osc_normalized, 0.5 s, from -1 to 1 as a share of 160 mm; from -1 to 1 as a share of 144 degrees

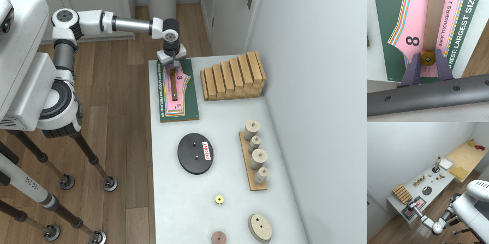R 530 408 56, 0 0 -100, -86 -52 0, 27. Base. Camera 639 -430 1010, -4 52 -85, 100 8 1

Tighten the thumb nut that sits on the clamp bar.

[-0.003, 0.002, -0.001, -0.003, 0.002, -0.153, 1.00, 0.000, 0.000, 0.000]
